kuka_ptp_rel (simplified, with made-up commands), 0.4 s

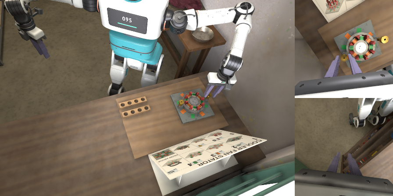R joints 100 81 -82 116 -80 106 -128, 359 -390 191, 0 0 -100, 28 96 0, 32. L joints 59 116 -67 119 -81 79 22, 247 518 104, -1 0 -100, 29 -96 0, 36. Torso joints 315. Base. Camera 864 279 900, -51 -9 -85, -29 95 8

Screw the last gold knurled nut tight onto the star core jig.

R: PTP_REL {A1 -0.08, A2 0.06, A3 -0.06, A4 0.07, A5 -0.07, A6 -0.12, A7 -0.01}
L: PTP_REL {A1 -1.71, A2 0.12, A3 0.97, A4 -0.12, A5 0.49, A6 -0.70, A7 48.34}
SET_torso({t1 0.8})
